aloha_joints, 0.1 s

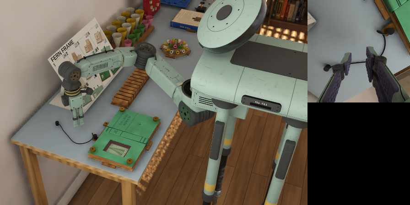R joints 37 99 -80 100 101 -98 13, 712 125 78, -1 0 -100, -79 61 1, 30. Torso joints 601. Base. Camera -61 1188 1220, 28 -72 -63, -93 -38 1
[0.637, 1.734, -1.390, 1.742, 1.771, -1.718, 0.219, 0.25, 0.601, 0.000, 0.000, 0.000]

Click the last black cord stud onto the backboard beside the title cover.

[0.600, 1.721, -1.394, 1.641, 1.737, -1.732, -0.148, 0.25, 0.601, 0.000, 0.000, 0.000]
